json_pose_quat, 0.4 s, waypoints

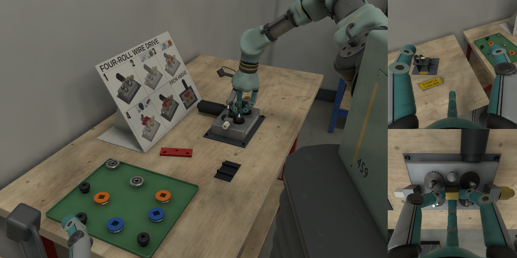R 208 -711 70, 9 -4 -100, -81 -59 -5, 14, tips 0 -21 145, 17 10 145, -3 2 145. L 503 144 305, 69 -54 -47, -42 -84 35, 142, tips 0 82 147, 71 -41 147, -71 -41 147. Base. Camera 319 345 624, 4 -86 -51, -100 -5 0
{"right": {"position": [0.208, -0.711, 0.070], "rotation": [0.002, -0.890, 0.452, -0.049], "gripper": 0.014, "thumb": [0.000, -0.021, 0.145], "index": [0.017, 0.010, 0.145], "middle": [-0.003, 0.002, 0.145]}, "left": {"position": [0.503, 0.144, 0.305], "rotation": [0.262, 0.851, -0.112, 0.442], "gripper": 0.142, "thumb": [0.000, 0.082, 0.147], "index": [0.071, -0.041, 0.147], "middle": [-0.071, -0.041, 0.147]}, "base": [0.000, 0.000, 0.000]}

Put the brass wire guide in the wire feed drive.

{"right": {"position": [0.210, -0.710, 0.067], "gripper": 0.000, "thumb": [0.001, 0.001, 0.133], "index": [-0.006, -0.014, 0.126], "middle": [0.005, -0.004, 0.139]}, "left": {"position": [0.503, 0.145, 0.305]}}
